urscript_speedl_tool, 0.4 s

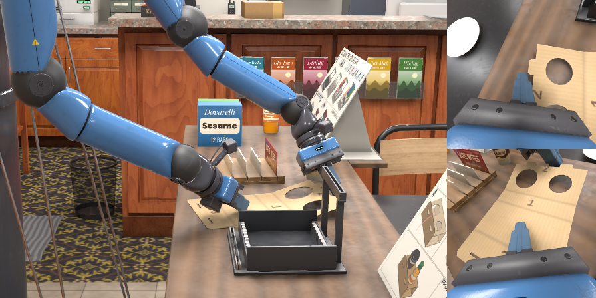R 46 523 1549, 56 58 60, 74 -1 -67, 0. L 264 514 1607, 40 76 -51, -92 31 -25, 0. Base. Camera 543, 0 25 97, 100 -1 0

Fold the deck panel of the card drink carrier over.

speedl(in_tool([0.000, 0.000, 0.000, 0.00, 0.00, 0.00]), a=5) # right
rq_move(255) # right
speedl(in_tool([-0.004, 0.002, 0.004, 0.00, 0.00, 0.00]), a=5) # left
rq_move(255) # left
set_base([0.000, 0.000, 0.000])
